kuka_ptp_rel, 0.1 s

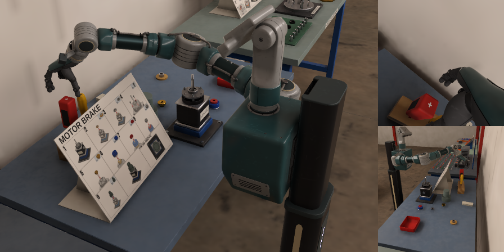R joints 99 14 -81 57 69 -74 38, 736 0 1016, 0 1 -100, 99 12 0, 87, tips 15 -4 124, 24 97 125, 7 98 126, -10 40 66, -21 39 59. Torso joints 580. Base. Camera -279 973 1803, 40 -71 -57, -88 -48 -2

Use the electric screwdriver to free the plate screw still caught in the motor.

PTP_REL {A1 -0.17, A2 0.15, A3 -0.15, A4 0.45, A5 -0.32, A6 -0.07, A7 0.83}
GRIP(84.1)
SET_thumb({thumb_x -0.1, thumb_y 3.8, thumb_z 0.0})
SET_index({index_x 0.0, index_y -3.2, index_z 0.0})
SET_middle({middle_x 0.0, middle_y -2.5, middle_z 0.0})
